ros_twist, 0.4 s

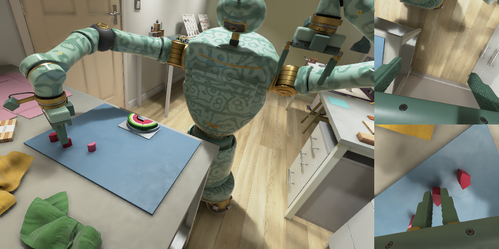R 653 -389 804, 0 0 -100, -45 -89 0, 15. L 344 226 1077, 0 0 -100, 0 100 0, 110. Base. Camera 977 78 1218, -81 -21 -55, -34 93 15

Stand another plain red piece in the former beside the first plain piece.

right_twist: {linear: {x: -0.040, y: 0.023, z: 0.072}, angular: {x: 0.00, y: 0.01, z: -0.27}}
right_gripper: {position: 0.012}
left_twist: {linear: {x: 0.000, y: 0.000, z: 0.000}, angular: {x: 0.00, y: 0.00, z: 0.00}}
left_gripper: {position: 0.110}
cmd_vel: {linear: {x: 0.000, y: 0.000}, angular: {z: 0.000}}
